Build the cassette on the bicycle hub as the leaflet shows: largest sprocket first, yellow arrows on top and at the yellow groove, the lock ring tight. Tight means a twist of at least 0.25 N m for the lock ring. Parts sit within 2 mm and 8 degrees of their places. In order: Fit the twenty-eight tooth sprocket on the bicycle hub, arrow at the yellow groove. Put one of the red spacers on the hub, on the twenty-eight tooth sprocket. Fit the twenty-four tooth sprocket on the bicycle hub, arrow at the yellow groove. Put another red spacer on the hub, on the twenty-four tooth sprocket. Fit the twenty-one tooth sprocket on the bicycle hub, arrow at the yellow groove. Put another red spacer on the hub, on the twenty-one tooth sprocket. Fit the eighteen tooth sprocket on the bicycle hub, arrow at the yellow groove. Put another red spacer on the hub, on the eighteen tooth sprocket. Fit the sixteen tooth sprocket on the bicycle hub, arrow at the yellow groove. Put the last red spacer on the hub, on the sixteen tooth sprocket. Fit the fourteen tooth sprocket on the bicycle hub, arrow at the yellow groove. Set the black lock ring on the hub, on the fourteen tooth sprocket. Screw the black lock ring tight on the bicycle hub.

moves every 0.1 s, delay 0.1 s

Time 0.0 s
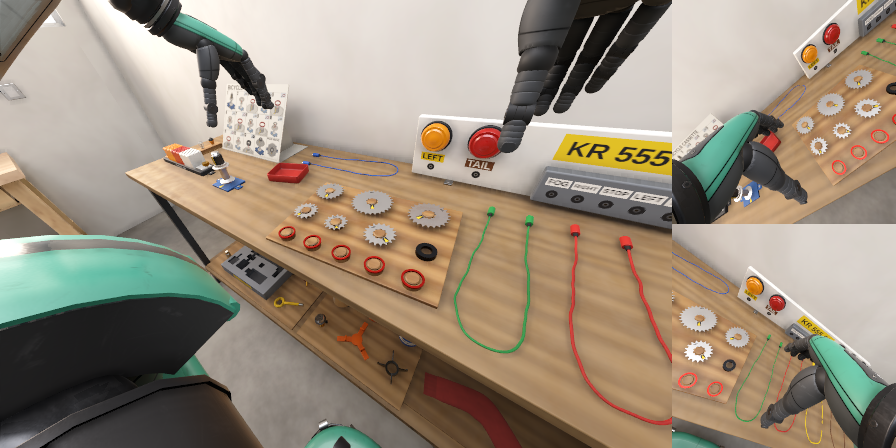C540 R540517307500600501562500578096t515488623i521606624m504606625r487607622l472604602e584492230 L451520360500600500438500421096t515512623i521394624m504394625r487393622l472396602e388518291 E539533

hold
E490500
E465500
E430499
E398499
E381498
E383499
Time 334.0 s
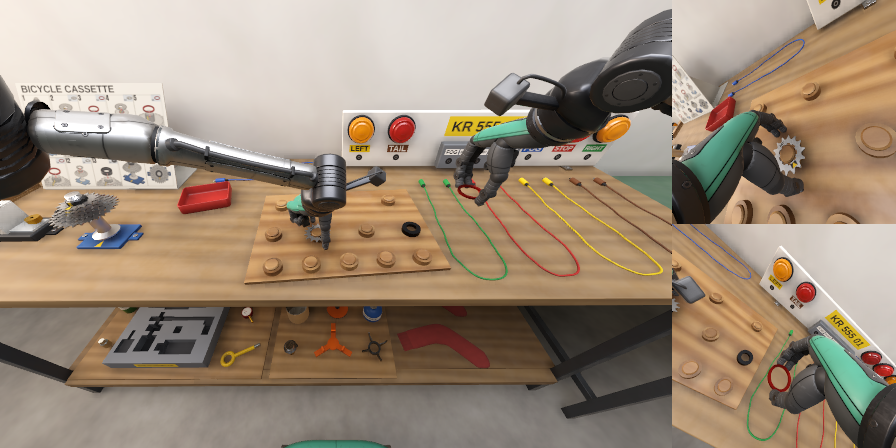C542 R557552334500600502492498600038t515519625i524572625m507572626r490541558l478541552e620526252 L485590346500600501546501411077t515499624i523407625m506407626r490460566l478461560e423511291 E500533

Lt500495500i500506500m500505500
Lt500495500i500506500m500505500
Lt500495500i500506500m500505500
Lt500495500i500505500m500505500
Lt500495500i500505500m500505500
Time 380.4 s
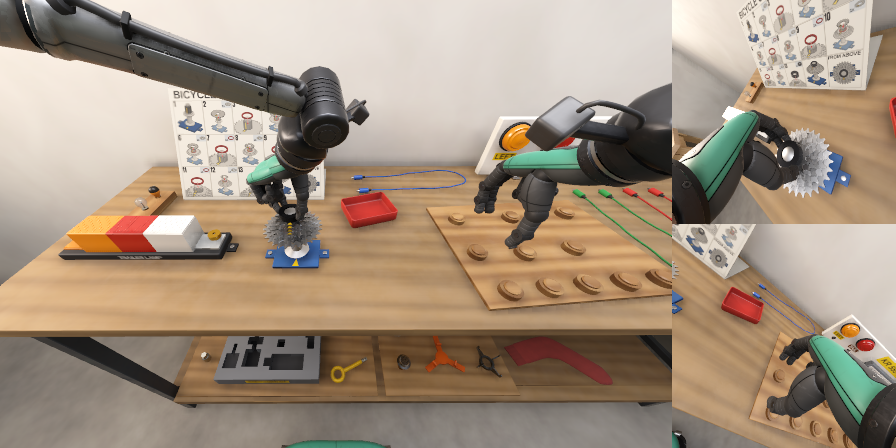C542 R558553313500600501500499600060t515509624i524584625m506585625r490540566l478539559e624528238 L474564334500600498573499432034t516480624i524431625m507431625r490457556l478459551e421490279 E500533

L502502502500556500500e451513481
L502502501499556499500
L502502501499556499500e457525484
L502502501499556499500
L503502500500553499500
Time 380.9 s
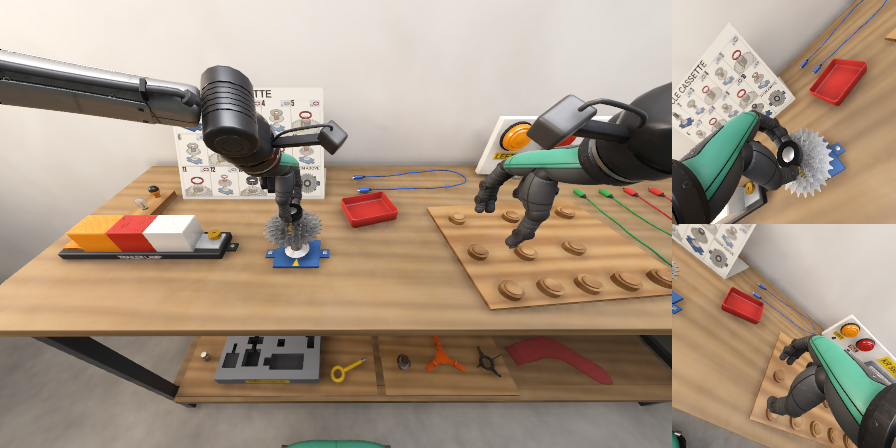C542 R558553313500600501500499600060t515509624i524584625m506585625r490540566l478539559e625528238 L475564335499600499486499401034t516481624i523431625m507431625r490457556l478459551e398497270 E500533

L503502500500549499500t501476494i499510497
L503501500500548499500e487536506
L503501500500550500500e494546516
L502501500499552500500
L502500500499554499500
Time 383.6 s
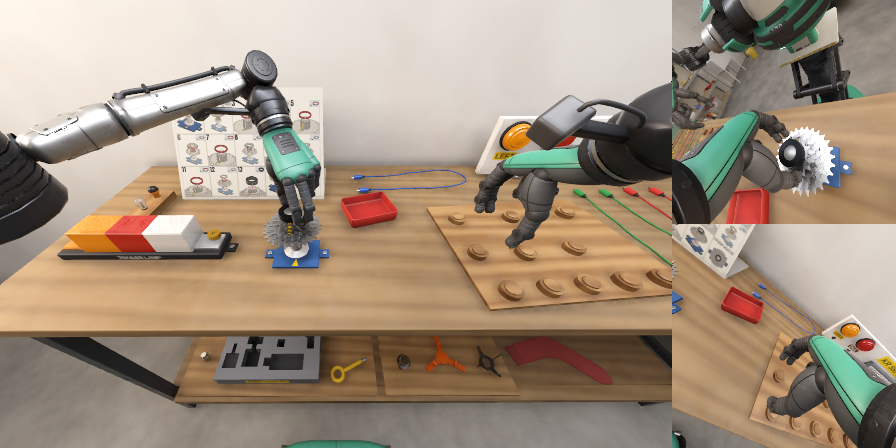C542 R558553313500600501500499600060t515509624i524584625m506585625r490540566l478539559e624528238 L476564334501600500442501582059t516490625i524416626m506417626r490459560l478460554e415524291 E500533

Lt499500500l501501504
Ll500499503
Lr500500502l500500501
L500500500501495500500i500501500l500500501
L500500500501485501500r500499501
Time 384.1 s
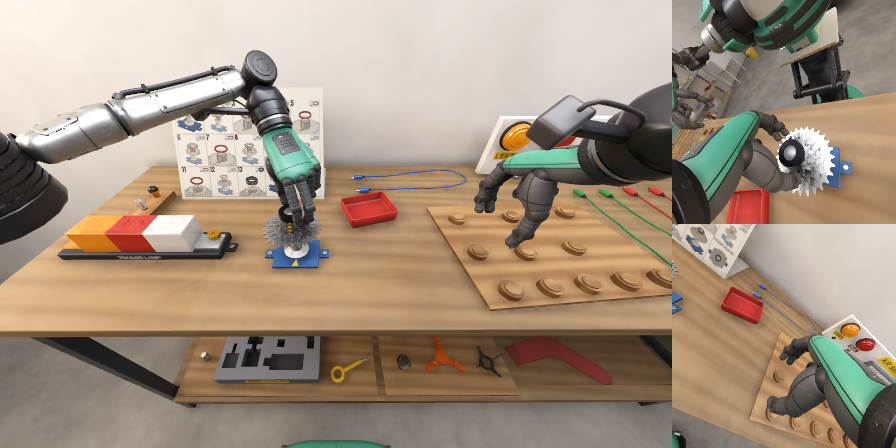C542 R558553313500600501500499600060t515509624i524584625m506585625r490540566l478539559e624528238 L476564334501600500442501582061t515491625i524415626m506416626r490461564l478461559e415524291 E500533

L500499500500473501500r500499501e477498489
L499499500500462500500
L499499500501454500500e461495477
L499500500501448500500
L500499500501445500500e463489470
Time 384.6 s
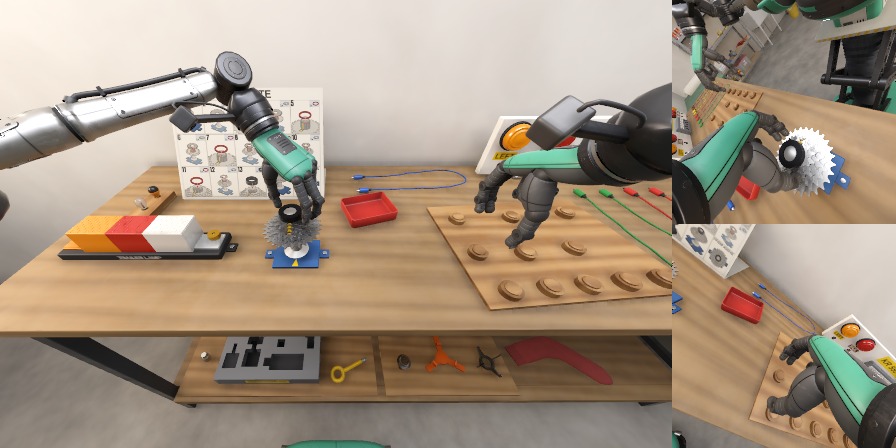C542 R558553313500600501500499600060t515509624i524584625m506585625r490540566l478539559e624528238 L475564335499600501410499544060t515491625i524416626m506416626r490460566l478461560e403523285 E500533

L500499500501444499500
Re500500500 L500499500501446499500e477482473
L500500500501448499500
L499499500501449500500
L499499500501450500500e501477491
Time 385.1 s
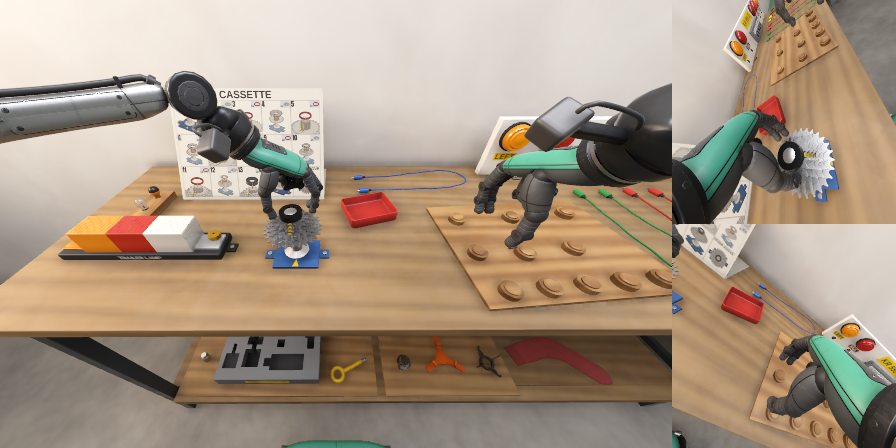C542 R558553313500600501500499600060t515509624i524584625m506585625r490540566l478539559e624528238 L475564335498600501412498453060t515491625i524416626m506416626r490460566l478461560e390516272 E500533

L499499501501451500500
L499500501501449500500e518474505
L499499500501446500500
L499499500501445501500
L500499500501444501500e543477521
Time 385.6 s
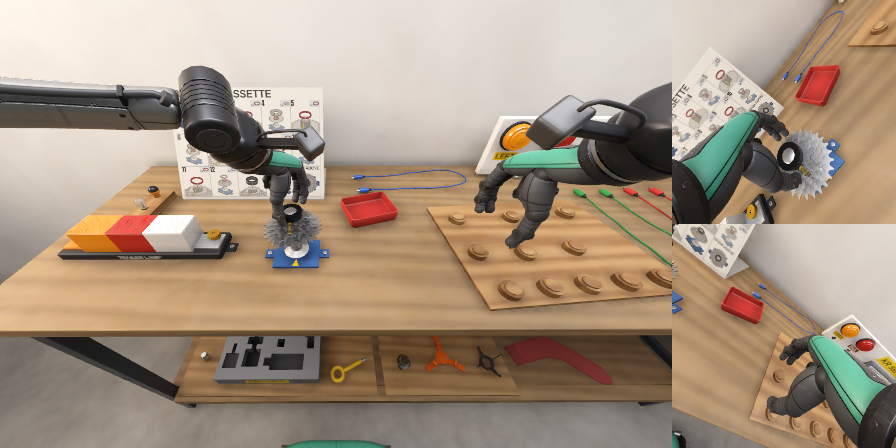C542 R558553313500600501500499600060t515509624i524584625m506585625r490540566l478539559e624528238 L475564335499600499480499402060t515491625i524416626m506416626r490460566l478461560e395504271 E500533

L500499500501444501500
L500499500501444501500e551486521
L500500499500444501500
L500499499500444501500e548498518
L500499498500445501500e547498514
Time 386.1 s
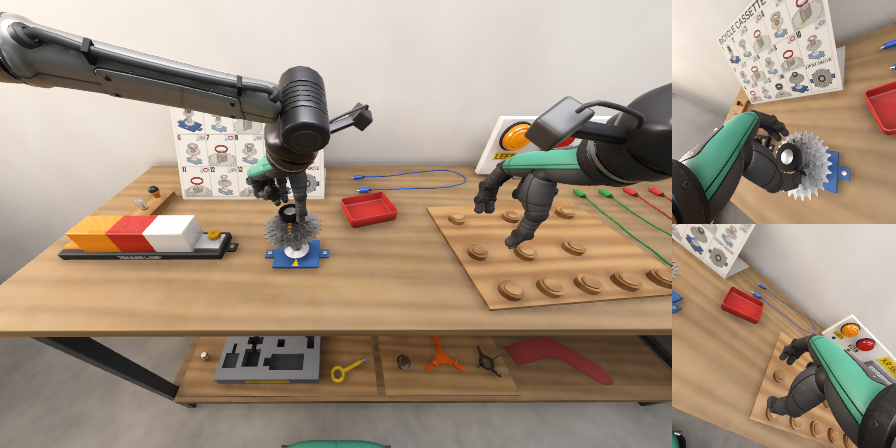C542 R558553313500600501500499600060t515509624i524584625m506585625r490540566l478539559e624528238 L474564335499600500570500428060t515491625i524416626m506416626r490460566l478461560e417496281 E500533

L501499497500445501500e545499510
L501499498500447501500
L501499499500451501500
L501499500500459501500e519511507
L501500499501468500500
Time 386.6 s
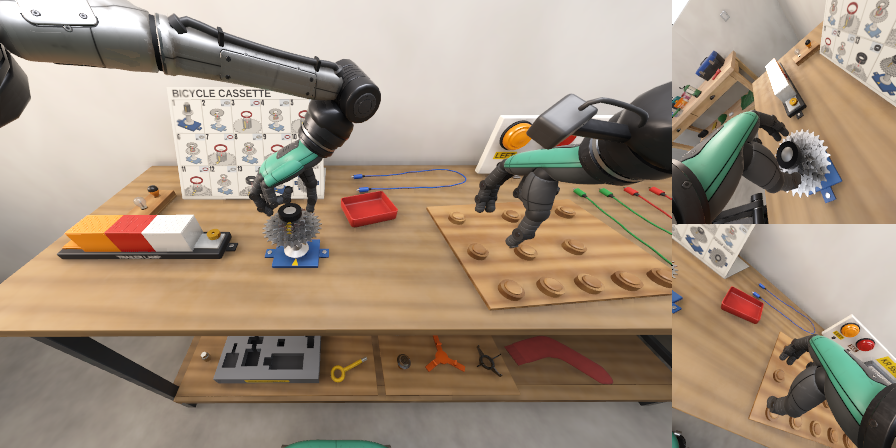C542 R558553313500600501500499600060t515509624i524584625m506585625r490540566l478539559e624528238 L475563334499600499599501513060t515491625i524416626m506416626r490460566l478461560e436498287 E500533

L500500499501482500500
L500500499500493500500
hold
hold
Lt500498500i500501500m500503500
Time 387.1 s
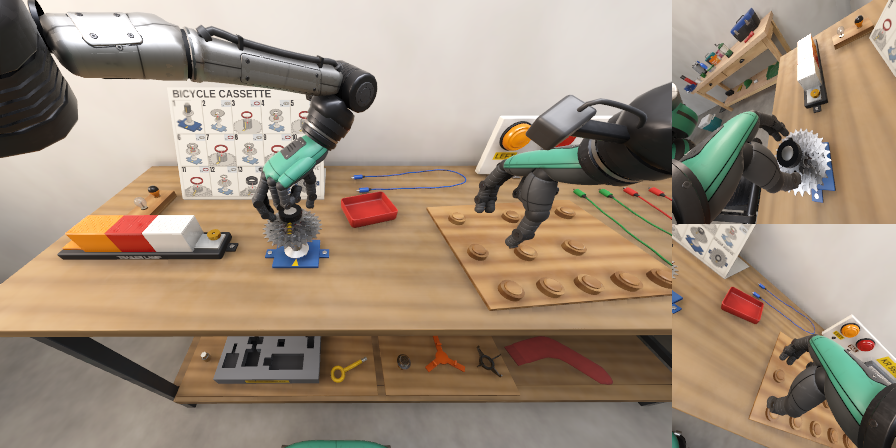C542 R558553313500600501500499600060t515509624i524584625m506585625r490540566l478539559e624528238 L475563334499600499590501543060t515491625i524416626m506416626r490460566l478461560e440500289 E500533

Lt500496500i500504500m500505500
Lt500496500m500505500
Lt500496500i500504500m500506500
Lt500496500i500505500m500506500
Lt500496500i500506500m500506500
Lt500496500i500506500m500506500
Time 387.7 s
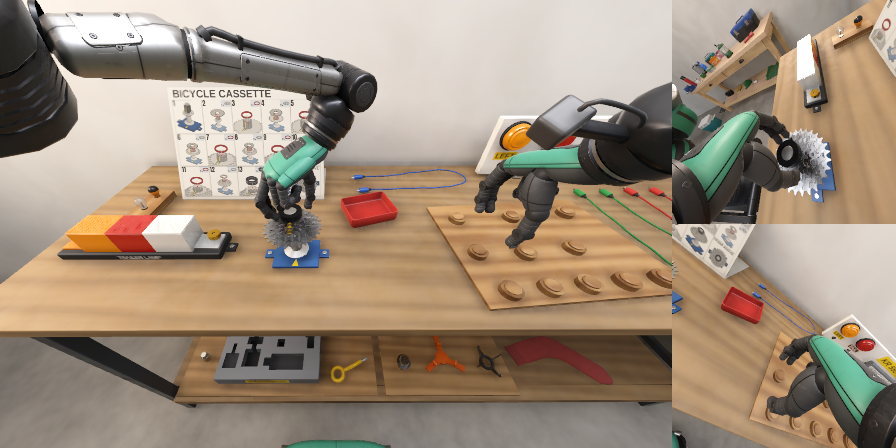C542 R558553313500600501500499600060t515509624i524584625m506585625r490540566l478539559e624528238 L475563334499600499591501543049t515486625i524421626m506423626r490460566l478461560e440500289 E500533

Lt500496500i500507500m500501500
Lt500496499i500504499m500500499
Lt500495500i500501499
Lt500496500
Lt500496500
Lt500499500i499500500
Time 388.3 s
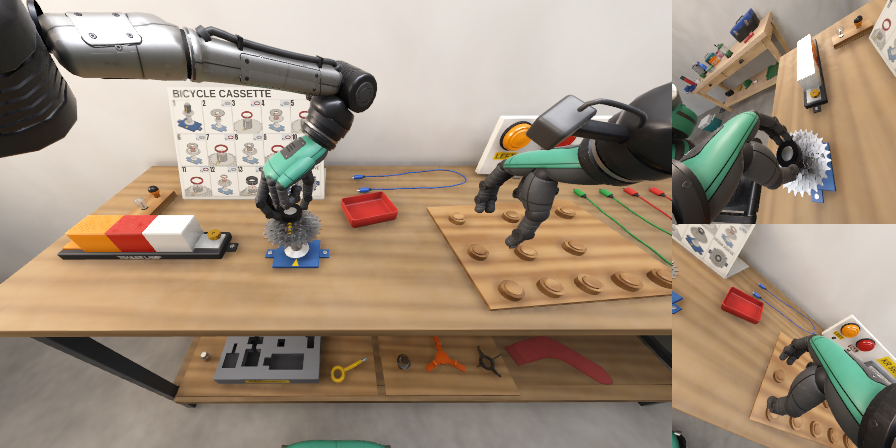C542 R558553313500600501500499600060t515509624i524584625m506585625r490540566l478539559e624528238 L475563334499600499591501542039t515479624i524425625m506425625r490460566l478461560e440500289 E500533

Lt500493499i499505500m500505499r500500499l500500499
Lt501484496i499510498m500509497r500500497l501500498
Lt502475493i499514497m500513496l501499497
Lr500500497
Lt502475492i498514497m499514496r500500497l501499497
Lr500500497
Lt502474492r500500497l500500498
Li498514497r500500497l500500498
L500499499500501500500l500500498
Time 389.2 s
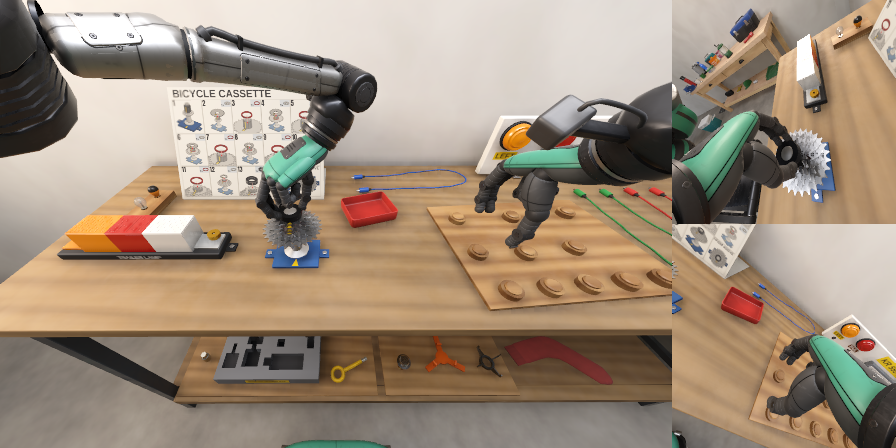C542 R558553313500600501500499600060t515509624i524584625m506585625r490540566l478539559e624528238 L475563334499600499591501542034t515476624i524428625m506426625r490460560l479460555e440500289 E500533

L500500499500509500500t502473491r500499497l500499498
L501500499500520500500
L501500499500533500500
L501500499500543500500r499499499l500499499e482485490
L500500499500550499500
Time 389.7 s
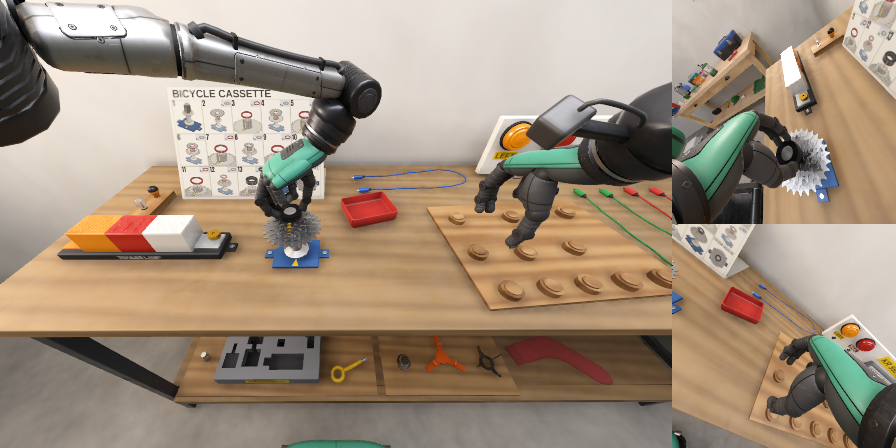C542 R558553313500600501500499600060t515509624i524584625m506585625r490540566l478539559e624528238 L475563334499600499598501518033t517475624i524428625m505427625r490459557l479459552e437498288 E500533

L500500499500553499500e468485485
L500500499500554500500t500474492m501514496r500498499
L500500499500555500500
L500500499499555500500e453501482
L500500498499555500500
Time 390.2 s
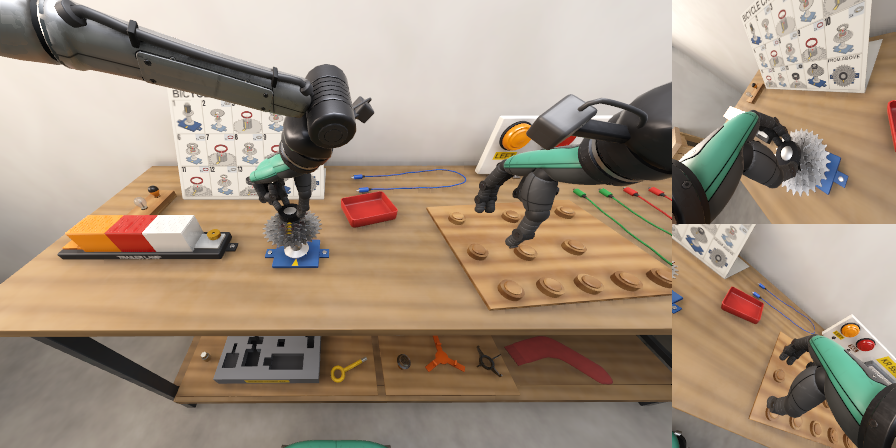C542 R558553313500600501500499600060t515509624i524584625m506585625r490540566l478539559e624528238 L475563334499600501574501433033t516476624i524428625m506427625r490457556l478458551e420493281 E500533

L500500498500554500500e450513479
L500501498500555499500
L500501499499555499500e456523479
L500501499499555500500
L500501499500552500500
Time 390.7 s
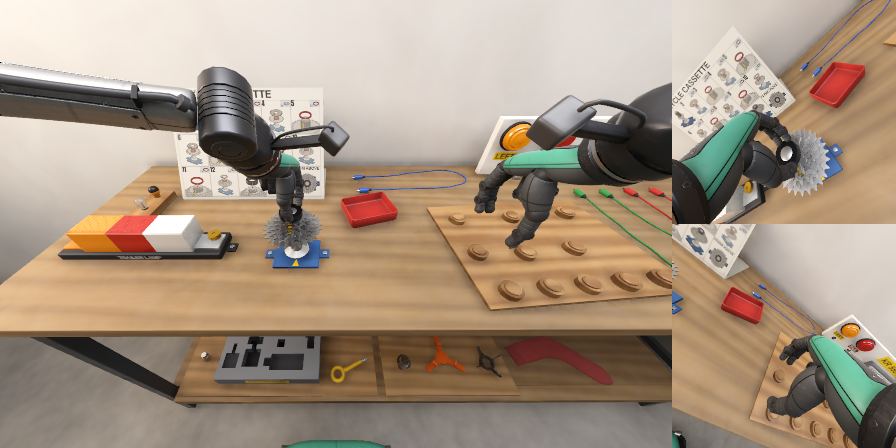C542 R558553313500600501500499600060t515509624i524584625m506585625r490540566l478539559e624528238 L475563333500600501487501401033t515476624i525429625m506426625r490457556l478458551e396500270 E500533

L500501499500549499500
L500500499499548499500
L501500500499549500500e496537513
L501500500500551500500
L500500500500553499500
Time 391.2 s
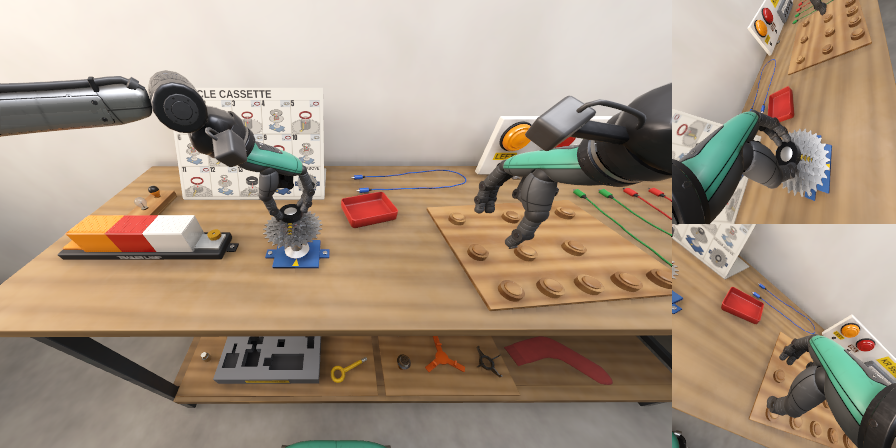C542 R558553313500600501500499600060t515509624i524584625m506585625r490540566l478539559e624528238 L475563333501600500416501446033t514476624i524430625m506427625r490457556l478458551e388514269 E500533

L500500500499555500500
L501500501499556500500e533512532
L501500501499556500500
L501499501499553500500e543502529
L501499501499547500500
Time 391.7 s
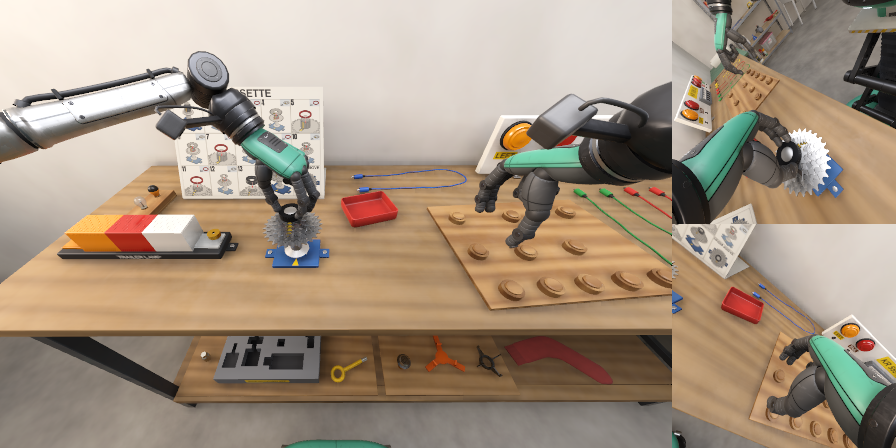C542 R558553313501600501500499600060t515509624i524584625m506585625r490540566l478539559e624528238 L474563333501600500407501536033t516477624i524430625m506428625r490457556l478458551e400523282 E500533

L501499501500539501500e537496518
L502500500500528501500
L502500500500515501500
Lt499472491m500511496
hold
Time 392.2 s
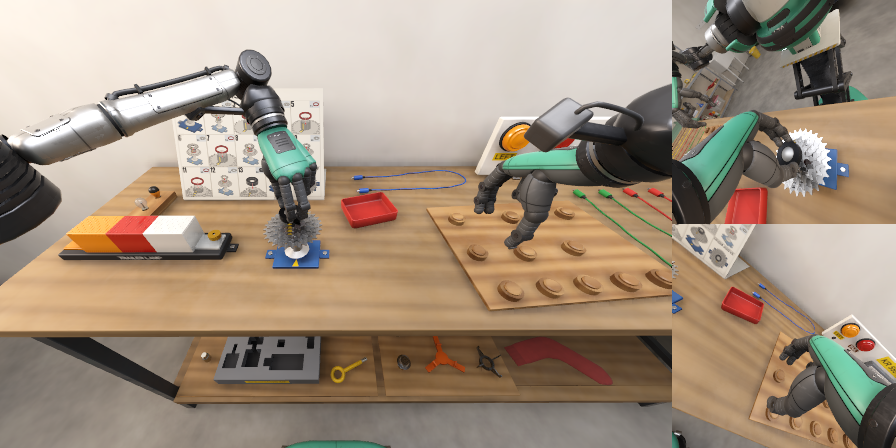C542 R558553313500600501500499600060t515509624i524584625m506585625r490540566l478539559e624528238 L474564334502600499442502581033t517477624i525430625m506428625r490457556l478458551e414524291 E500533

hold
Lt499483495i498507498m500507498
Lt500497500i500501500m500501500
Lt500501500i500499500m500499500
Lt500501500i500499500m500499500
Lt499501500i500498500m500498500
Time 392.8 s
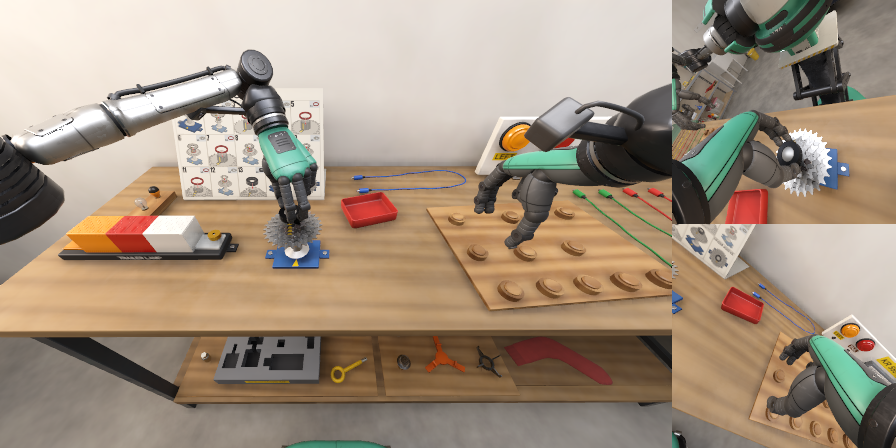C542 R558553313500600501500499600060t515509624i524584625m506585625r490540566l478539559e624528238 L474564334502600499442502582036t518479625i525428625m506427625r490457556l478458551e415524291 E500533

Lt499502500i500498500m500497500
Lt498508500i500492500m500493500r500502502l500501501
Lt498514499i499488500m500488500r500501504l501503503
Lt498511499i499490500m500491500r500502507l501502505
Lt499505500i499495500m500496500
